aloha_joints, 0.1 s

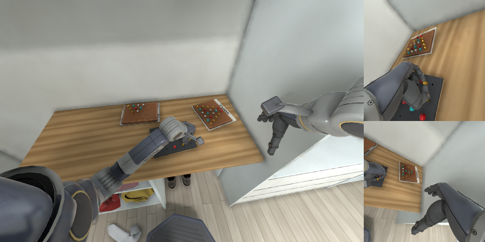R joints 58 94 -56 127 80 -100 64, 390 -181 297, 0 0 -100, 100 2 0, 96, tips 15 -12 123, 21 106 124, 4 106 125, -13 107 122, -28 104 102. L joints 32 32 -67 100 16 -76 24, 496 56 37, 0 0 -100, -95 32 0, 1, tips 18 -34 106, 20 -57 108, 7 -44 70, -10 -40 62, -21 -40 56. Torso joints 561. Base. Camera 110 14 620, 65 13 -75, 19 -98 0
[0.557, 0.559, -1.176, 1.750, 0.281, -1.335, 0.423, 0.01, 0.018, -0.034, 0.106, 0.020, -0.057, 0.108, 0.007, -0.044, 0.070, -0.010, -0.040, 0.062, -0.021, -0.040, 0.056, 1.009, 1.644, -0.970, 2.222, 1.390, -1.753, 1.122, 1.00, 0.015, -0.012, 0.123, 0.021, 0.106, 0.124, 0.004, 0.106, 0.125, -0.013, 0.107, 0.122, -0.028, 0.104, 0.102, 0.561, 0.000, 0.000, 0.000]

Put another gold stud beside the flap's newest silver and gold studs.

[0.567, 0.587, -1.139, 1.780, 0.259, -1.411, 0.496, 0.00, 0.019, -0.044, 0.101, 0.021, -0.047, 0.102, 0.007, -0.044, 0.067, -0.010, -0.040, 0.059, -0.021, -0.040, 0.055, 1.008, 1.645, -0.969, 2.221, 1.391, -1.753, 1.122, 1.00, 0.015, -0.012, 0.123, 0.021, 0.106, 0.124, 0.004, 0.106, 0.125, -0.013, 0.107, 0.122, -0.028, 0.104, 0.102, 0.560, 0.000, 0.000, 0.000]
